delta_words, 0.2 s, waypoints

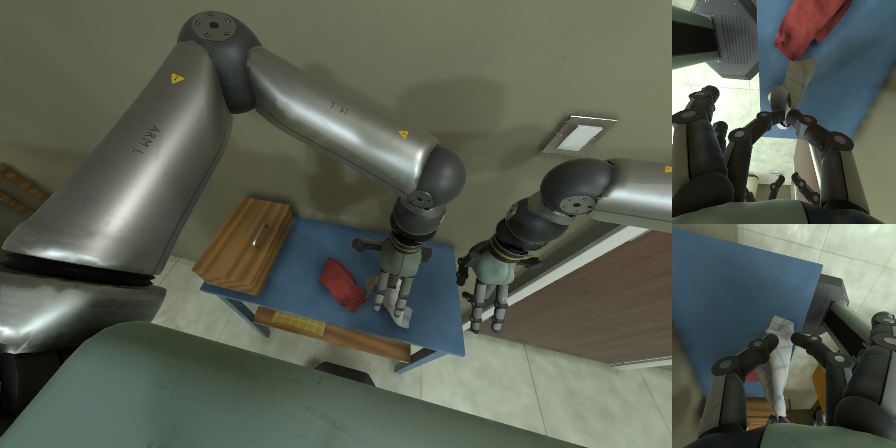R 307 515 214, -8 99 -8, 4 -7 -100, 13, tips 0 -15 144, 23 96 135, 0 16 147, -23 95 135. L 127 492 231, 0 100 0, 23 0 97, 0, tips 0 13 144, 23 -78 145, 0 -4 146, -23 -78 145. Base. Camera 727, 0 78 62, 100 0 0

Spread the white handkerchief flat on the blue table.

R left 17 down 43 away 44 tipnear 5 ccw 27 tipleft 10 open 34t500482501i500507494m500516500r500505495 L right 0 cw 1t500476487i500500500m500534475r500500500 B500500500
